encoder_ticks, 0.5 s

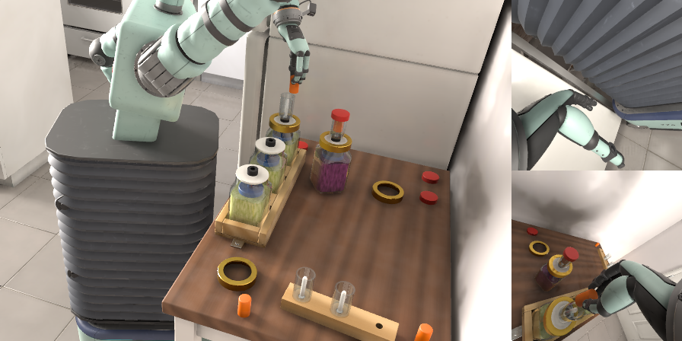R joints 145 54 -99 125 -111 132 -66, 365 -138 1071, 1 0 -100, 25 -97 1, 15, tips 12 23 105, 18 50 105, 3 50 105. L joints -43 24 -6 97 96 -40 -96, 53 286 513, 0 0 -100, -65 76 0, 81, tips 13 10 103, 18 -89 104, 3 -89 105. Torso joints 182. Base. Camera 183 -1212 1521, 9 83 -55, 100 -5 8
3697,2666,921,3468,789,3553,1300,15,12,23,105,18,50,105,3,50,105,1554,2318,1981,3152,3139,1593,957,81,13,10,103,18,-89,104,3,-89,105,182,0,0,2048

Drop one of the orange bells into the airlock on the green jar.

3683,2653,941,3478,807,3555,1337,0,14,36,102,18,42,102,3,47,104,1554,2318,1981,3152,3140,1593,957,81,13,10,103,18,-89,104,3,-89,105,182,0,0,2048
